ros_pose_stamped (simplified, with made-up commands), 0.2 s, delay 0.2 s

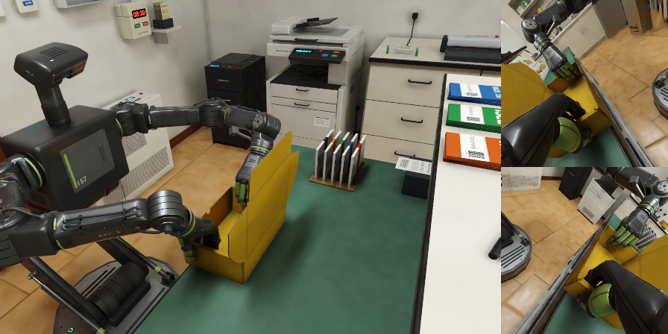R 547 -118 841, 1 -10 -100, -6 99 -10, 4, tips 16 40 123, 21 58 125, 4 58 124, -12 57 121, -27 57 109. L 565 128 845, 0 -8 -100, 1 100 -8, 14, tips 15 -36 123, 20 -65 125, 5 -65 124, -12 -65 121, -28 -64 109. Base. Camera 966 -601 1460, -40 76 -52, 90 44 -5
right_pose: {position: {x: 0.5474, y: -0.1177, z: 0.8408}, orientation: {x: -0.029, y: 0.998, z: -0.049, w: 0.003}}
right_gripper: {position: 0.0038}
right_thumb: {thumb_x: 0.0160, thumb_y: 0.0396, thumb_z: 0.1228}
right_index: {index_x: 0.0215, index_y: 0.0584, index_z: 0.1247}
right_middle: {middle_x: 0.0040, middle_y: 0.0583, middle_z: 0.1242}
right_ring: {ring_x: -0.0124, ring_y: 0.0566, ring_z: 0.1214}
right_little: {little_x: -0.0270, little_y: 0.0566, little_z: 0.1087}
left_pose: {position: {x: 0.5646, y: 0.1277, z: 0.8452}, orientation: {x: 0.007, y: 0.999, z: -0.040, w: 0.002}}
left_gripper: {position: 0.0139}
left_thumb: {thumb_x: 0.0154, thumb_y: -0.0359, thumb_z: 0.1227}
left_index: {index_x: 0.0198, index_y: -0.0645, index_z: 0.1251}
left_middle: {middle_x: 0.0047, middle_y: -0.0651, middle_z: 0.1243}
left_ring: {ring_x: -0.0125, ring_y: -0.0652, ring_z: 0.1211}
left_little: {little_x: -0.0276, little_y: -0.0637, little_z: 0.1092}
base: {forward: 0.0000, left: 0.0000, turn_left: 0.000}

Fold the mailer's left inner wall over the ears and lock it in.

right_pose: {position: {x: 0.5464, y: -0.1205, z: 0.8349}, orientation: {x: -0.030, y: 0.998, z: -0.054, w: 0.000}}
right_gripper: {position: 0.0000}
right_thumb: {thumb_x: 0.0158, thumb_y: 0.0675, thumb_z: 0.1088}
right_index: {index_x: 0.0200, index_y: 0.0421, index_z: 0.1183}
right_middle: {middle_x: 0.0042, middle_y: 0.0551, middle_z: 0.1231}
right_ring: {ring_x: -0.0121, ring_y: 0.0535, ring_z: 0.1202}
right_little: {little_x: -0.0271, little_y: 0.0566, little_z: 0.1087}
left_pose: {position: {x: 0.5652, y: 0.1286, z: 0.8436}, orientation: {x: 0.000, y: 1.000, z: 0.007, w: -0.002}}
left_gripper: {position: 0.0005}
left_thumb: {thumb_x: 0.0172, thumb_y: -0.0610, thumb_z: 0.1121}
left_index: {index_x: 0.0199, index_y: -0.0461, index_z: 0.1188}
left_middle: {middle_x: 0.0044, middle_y: -0.0566, middle_z: 0.1209}
left_ring: {ring_x: -0.0120, ring_y: -0.0629, ring_z: 0.1204}
left_little: {little_x: -0.0275, little_y: -0.0613, little_z: 0.1092}
